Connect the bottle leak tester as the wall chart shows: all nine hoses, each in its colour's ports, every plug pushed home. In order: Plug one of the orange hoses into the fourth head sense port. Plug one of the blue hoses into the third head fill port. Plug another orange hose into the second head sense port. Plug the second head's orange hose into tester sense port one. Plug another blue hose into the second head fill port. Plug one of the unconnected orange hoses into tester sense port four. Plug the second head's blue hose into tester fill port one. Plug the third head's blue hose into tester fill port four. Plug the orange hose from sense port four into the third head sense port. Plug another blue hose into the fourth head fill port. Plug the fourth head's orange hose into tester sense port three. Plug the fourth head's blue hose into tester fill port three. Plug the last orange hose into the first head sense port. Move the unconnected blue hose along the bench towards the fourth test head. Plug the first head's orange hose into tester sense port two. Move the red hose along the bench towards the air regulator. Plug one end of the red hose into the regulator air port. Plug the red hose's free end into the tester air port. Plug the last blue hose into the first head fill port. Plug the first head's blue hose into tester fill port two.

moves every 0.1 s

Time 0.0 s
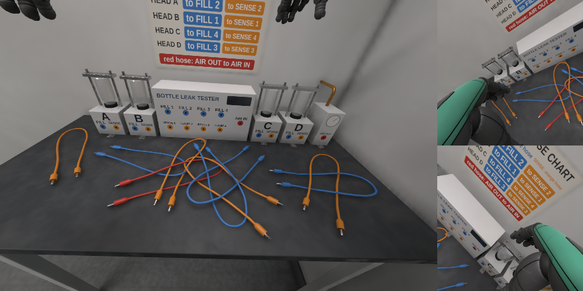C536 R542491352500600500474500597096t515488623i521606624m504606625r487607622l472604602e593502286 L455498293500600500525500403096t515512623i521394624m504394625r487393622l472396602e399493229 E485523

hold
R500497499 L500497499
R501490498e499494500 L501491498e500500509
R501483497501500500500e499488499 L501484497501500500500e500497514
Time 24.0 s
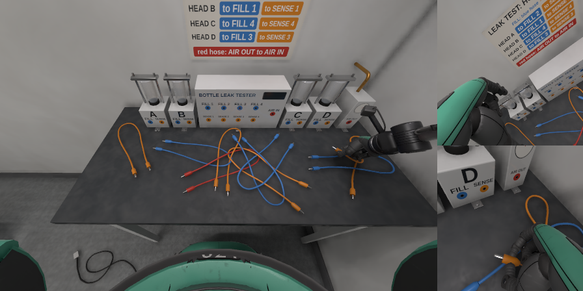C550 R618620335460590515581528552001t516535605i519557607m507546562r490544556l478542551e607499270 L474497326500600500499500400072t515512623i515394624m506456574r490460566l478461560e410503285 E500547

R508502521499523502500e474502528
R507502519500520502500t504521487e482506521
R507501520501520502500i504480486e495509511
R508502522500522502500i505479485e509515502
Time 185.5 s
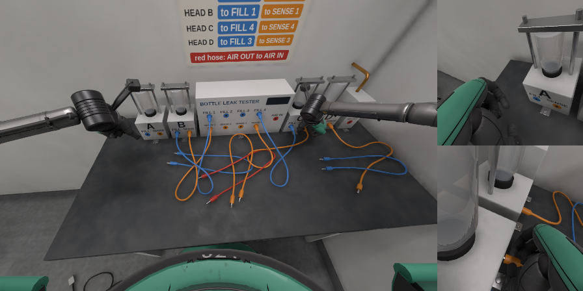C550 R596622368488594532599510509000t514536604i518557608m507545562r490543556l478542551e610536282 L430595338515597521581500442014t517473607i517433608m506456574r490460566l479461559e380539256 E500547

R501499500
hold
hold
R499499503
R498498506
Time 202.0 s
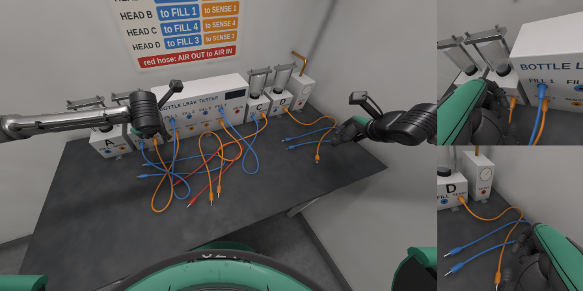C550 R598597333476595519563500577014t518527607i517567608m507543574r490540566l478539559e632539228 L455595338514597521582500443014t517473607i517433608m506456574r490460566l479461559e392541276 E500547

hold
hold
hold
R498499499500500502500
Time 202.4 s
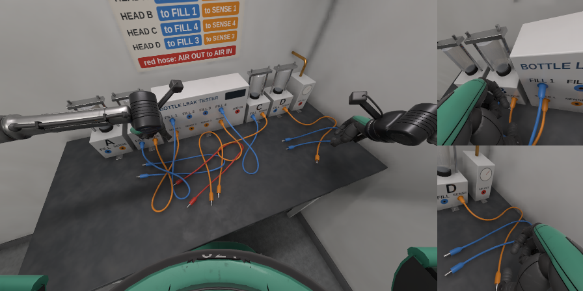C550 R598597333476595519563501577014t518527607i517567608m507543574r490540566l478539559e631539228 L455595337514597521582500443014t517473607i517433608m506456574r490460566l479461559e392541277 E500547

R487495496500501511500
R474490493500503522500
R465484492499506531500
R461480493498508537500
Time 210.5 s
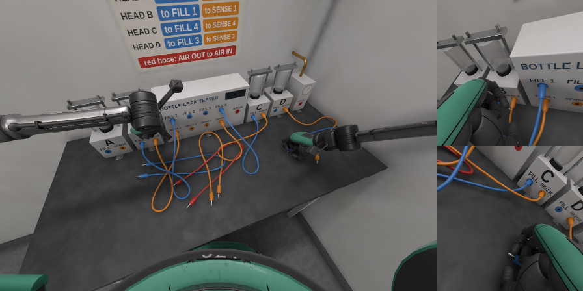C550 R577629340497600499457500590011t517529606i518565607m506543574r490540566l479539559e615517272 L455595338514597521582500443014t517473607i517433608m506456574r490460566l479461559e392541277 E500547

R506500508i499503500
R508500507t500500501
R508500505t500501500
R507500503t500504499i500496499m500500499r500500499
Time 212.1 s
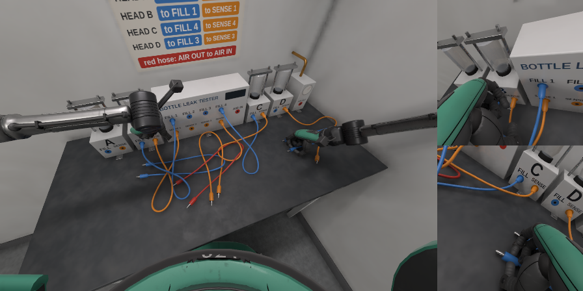C550 R581629344484598493458500591000t518536604i519559605m506543571r490540563l479539558e612517276 L455595337514597521582500443014t517473607i517433608m506456574r490460566l479461559e392541277 E500547

R500500500495503511500t501506497i501493497m500500497l501500497
R500501500495502510500t500501500i500497499m500500497r500500497
R500502500496501509500t500497501i499500500m500500497l500500498
R500501500498501505500t500497501i500501501m500500497r500501497l500500498
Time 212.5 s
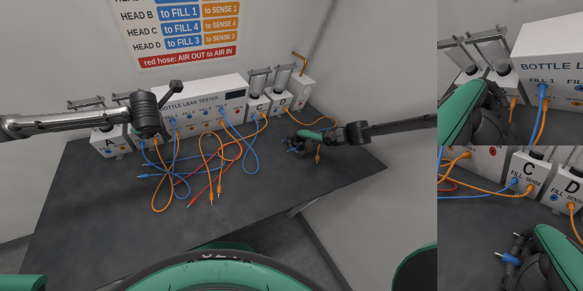C550 R580629344467593486462500592002t518535605i518560606m506543567r490540560l479539554e611520278 L455595338514597521582500443014t517473607i517433608m506456574r490460566l479461559e392541277 E500547

Rt500497501i500502501m500501498r500501498l500501499
Rt500500501i500499501m500501500r500502500
Ri500499500m500500503r500501502l500501502
Rt500507498i501494498r500500503
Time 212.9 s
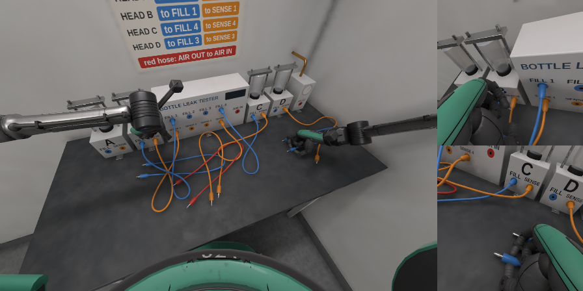C550 R580629344465593486462500593004t518533605i518560607m506544566r490542559l479540554e611520278 L455595338514597521582500443014t517473607i517433608m506456574r490460566l479461559e392541277 E500547

Rt502515493i503487493r499500501
Rt503521487i504481487m500500499r499500499l500500499
Rt502519489i502482488m500500497r500501497l500501498
Rt502519489i501482489
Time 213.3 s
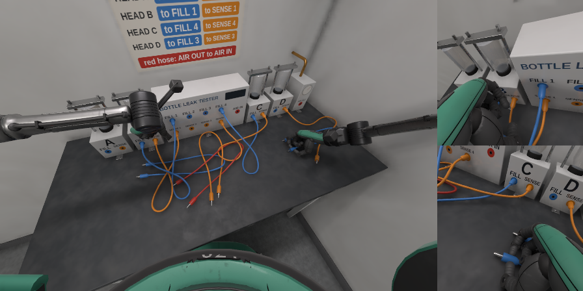C550 R580629344466593486462500593000t518536605i519559606m506544566r490542559l478541554e611520278 L455595338514597521582500443014t517473607i517433608m506456574r490460566l479461559e392541277 E500547

Ri503481489m500500497r500501498l500501498
R500501500t503520487i504480487m500501498r500501498
hold
Rm500501499l500500499
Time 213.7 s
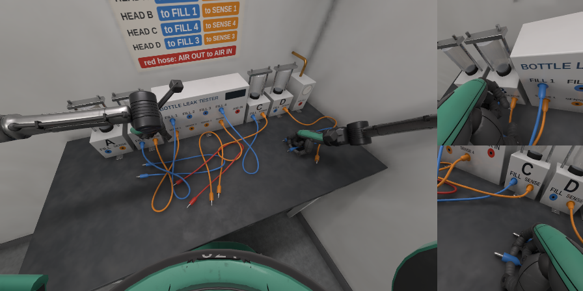C550 R580629344466593486462500593000t518537605i519559607m506545563r490543557l478542552e611520278 L455595338514597521582500443014t517473607i517433608m506456574r490460566l479461559e392541277 E500547

R500496500e504499495
R500488500e502492495
R500477500
R500468500
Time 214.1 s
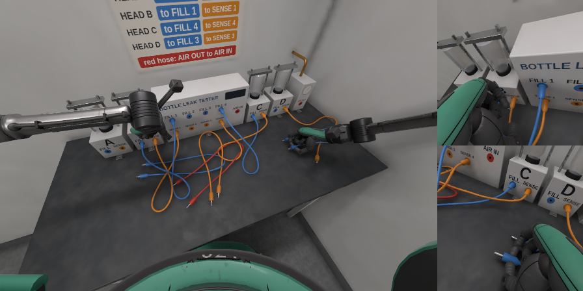C550 R580624343466593486462500593000t518537605i519559607m506545563r490543556l478542551e612516276 L455595337514597521582500443014t517473607i517433608m506456574r490460566l479461559e392541276 E500547

R500463499
R500460499
R501462500
R501466500e495477490
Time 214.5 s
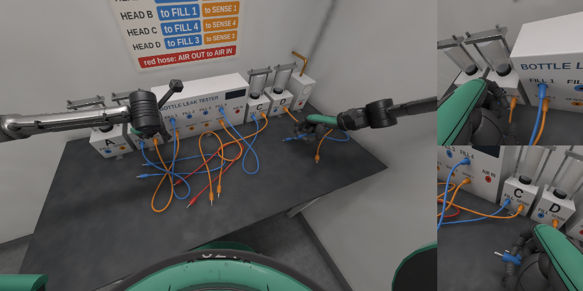C550 R580608344465593487463499593000t518537605i519559607m506545563r490543556l478542551e610504272 L455595338514597521582500443014t517473607i517433608m506456574r490460566l479461559e392541277 E500547

R500472500e497483490
R500477500e498487491
R500486499e499493494
Re500497498
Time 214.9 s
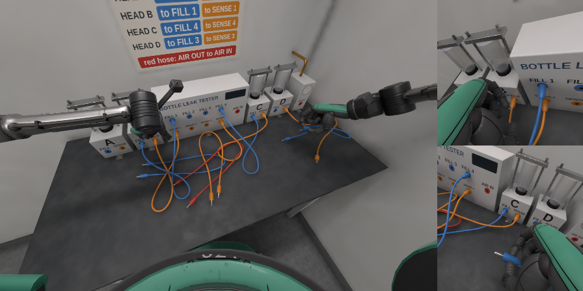C550 R580598343465593487462499593000t518537605i519559607m506545563r490543556l478542551e609498267 L455595337514597521582500443014t517473607i517433608m506456574r490460566l479461559e392541277 E500547

R500499500
hold
hold
B501496504
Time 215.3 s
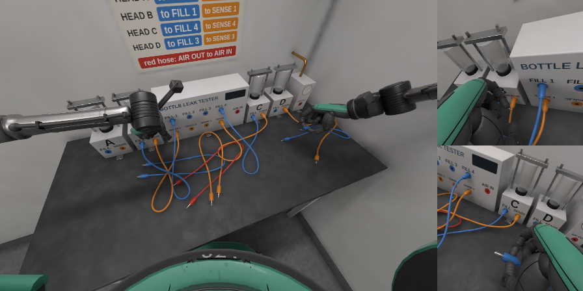C550 R580599343465593486462500593000t518537605i519559607m506545563r490543556l478542551e609498268 L455596338514597521582500443014t517473607i517433608m506456574r490460566l479461559e392541277 E500547

B503486515
B506472530
B509460544
B512451554
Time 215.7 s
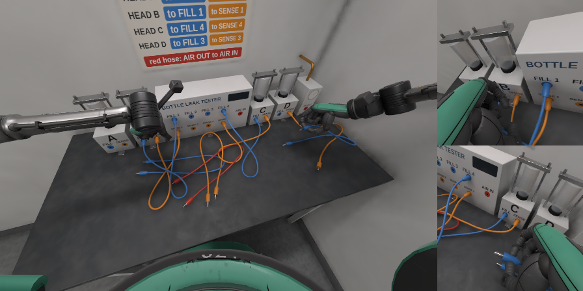C550 R581598344466593487462500593000t518537605i519559607m506545563r490543556l478542551e613498271 L455596338515597521582500443014t517473607i517433608m506456574r490460566l479461559e395541275 E500547

B514446560
B514445562
B513448559
B511454552
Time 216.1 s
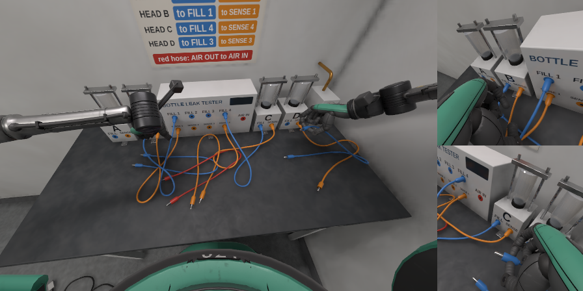C550 R580599343465593486462499593000t518537605i519559607m506545563r490543556l478542551e608498268 L455595338514597521582501443014t517473607i517433608m506456574r490460566l479461559e391541277 E500547

B509463541
B505475527
B502489512
hold
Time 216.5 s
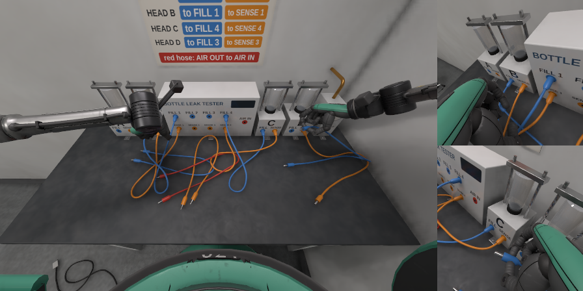C550 R580599343465593486462500593000t518537605i519559607m506545563r490543556l478542551e607498267 L454595337514597521582501443014t517473607i517433608m506456574r490460566l479461559e390541276 E500547

hold
hold
hold
hold
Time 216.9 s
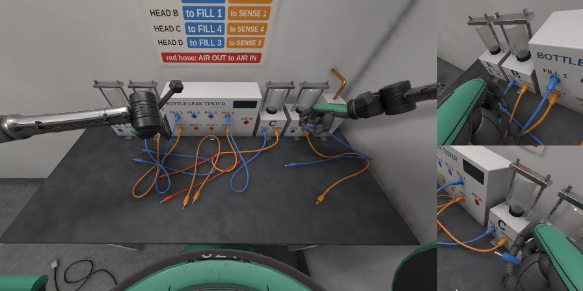C550 R580598344465593486462500593000t518537605i519559607m506545563r490543556l478542551e609498268 L455596338515597521582500443014t517473607i517433608m506456574r490460566l479461559e392541277 E500547

hold
hold
hold
hold
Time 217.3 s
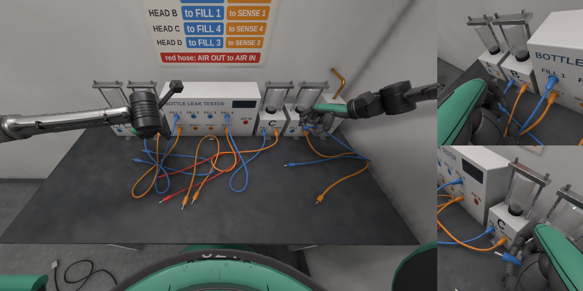C550 R580599344465593486462499593000t518537605i519559607m506545563r490543556l478542551e609498268 L455596338514597521582500443014t517473607i517433608m506456574r490460566l479461559e392541277 E500547

hold
hold
hold
hold
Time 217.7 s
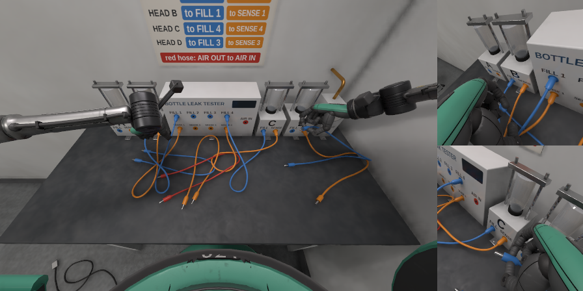C550 R580599344465593486462499593000t518537605i519559607m506545563r490543556l478542551e609498268 L455596338514597521582500443014t517473607i517433608m506456574r490460566l479461559e392541277 E500547

hold
R500503498499507500500
R502507497499514499500
R502510495498519499500
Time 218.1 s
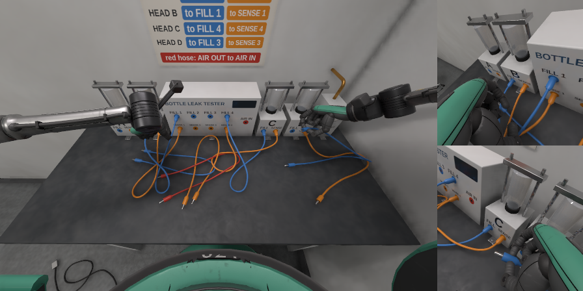C550 R581600343465593489472501596000t518537605i519559607m506545563r490543556l478542551e610497266 L455596338514597521582500443014t517473607i517433608m506456574r490460566l479461559e392541277 E500547

R501511494498523500500
R501513494497526500500
R502513495497528500500
R502513495496530500500
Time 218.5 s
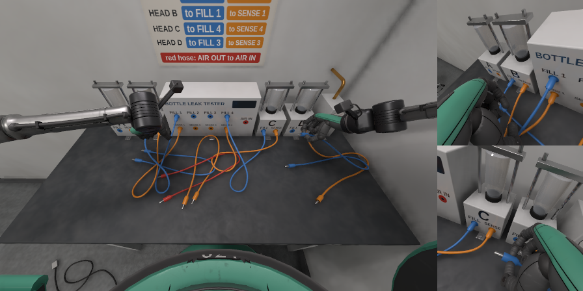C550 R581605341462592499509505599000t518537605i519559607m506545563r490543556l478542551e614499262 L455596338514597521582500443014t517473607i517433608m506456574r490460566l479461559e392541277 E500547

R501513496496530500500
R500513496497530500500e513520496
R500513497497530501500
R501513498497530502500
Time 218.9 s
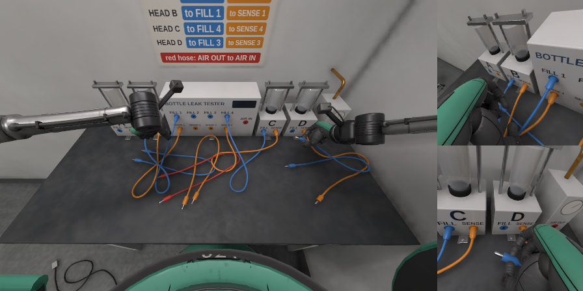C550 R581610340463592509546510588000t518537605i519559607m506545563r490543556l478542551e619507260 L455596338514597521582500443014t517473607i517433608m506456574r490460566l479461559e392541277 E500547

R501513499497530502500e500515512
R500513500498530502500e494512519
R499512501498529502500e490508522
R500511502498528502500e488508523
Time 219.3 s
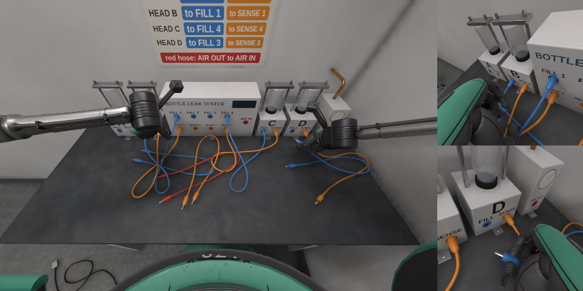C550 R582616340467592522580515559000t518537605i519559607m506545563r490543556l478542551e617512267 L455596338514597521582500443014t517473607i517433608m506456574r490460566l479461559e392541277 E500547

R500512502498528503500e486506523
R500510504499526503500
R499508505499523503500
R499506507499519502500
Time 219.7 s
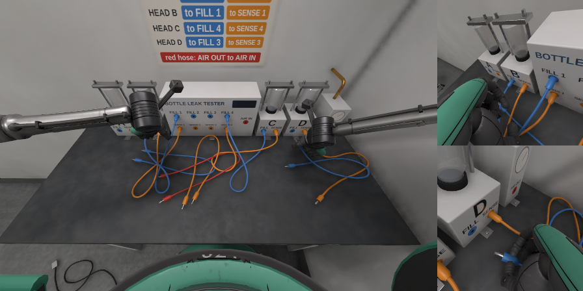C550 R582621342475591533596520519000t518537605i519559607m506545563r490543556l478542551e612515276 L455595337514597521582500443014t517473607i517433608m506456574r490460566l479461559e392541277 E500547

R500505507499516502500
R500503509500512501500
R500502510500508501500
R500501507500504501500
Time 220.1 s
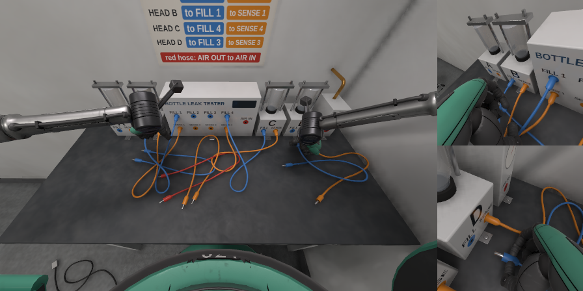C550 R583623346479591536598522500000t518537605i519559607m506545563r490543556l478542551e607517281 L455595338514597521582500443014t517473607i517433608m506456574r490460566l479461559e392541277 E500547

hold
hold
hold
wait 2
R499500500
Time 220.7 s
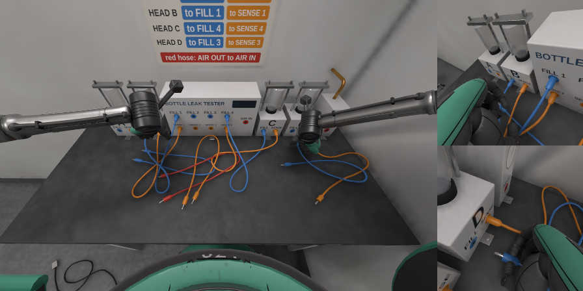C550 R583623346479591537597523499000t518537605i519559607m506545563r490543556l478542551e607517281 L455595338514597521582500443014t517473607i517433608m506456574r490460566l479461559e392541277 E500547

hold
hold
hold
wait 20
Rt504520486
